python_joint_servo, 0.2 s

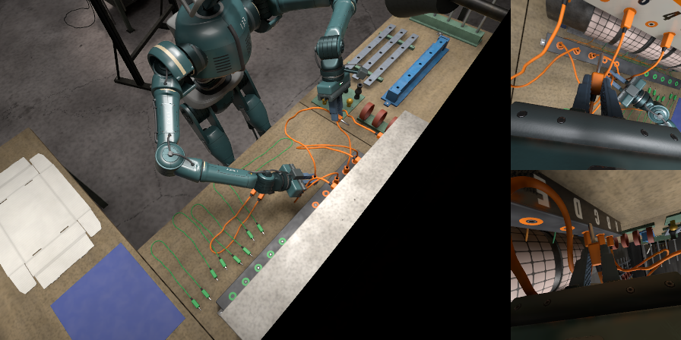R joints 76 45 -102 84 -38 21 -73, 577 -104 107, 38 76 -52, -90 43 -4, 15. L joints 108 22 -92 87 -90 74 -107, 554 21 325, 39 -20 -90, 5 -97 24, 15. Torso joints 396. Base. Camera 872 -577 1134, -40 31 -86, 72 68 -9
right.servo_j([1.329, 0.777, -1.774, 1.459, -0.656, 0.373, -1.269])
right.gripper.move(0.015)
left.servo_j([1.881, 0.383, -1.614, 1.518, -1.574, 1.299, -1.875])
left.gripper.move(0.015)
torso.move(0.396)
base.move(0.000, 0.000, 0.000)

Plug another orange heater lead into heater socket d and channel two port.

right.servo_j([1.291, 0.699, -1.712, 1.310, -0.618, 0.420, -1.279])
right.gripper.move(0.000)
left.servo_j([1.844, 0.270, -1.686, 1.318, -1.693, 1.260, -2.006])
left.gripper.move(0.000)
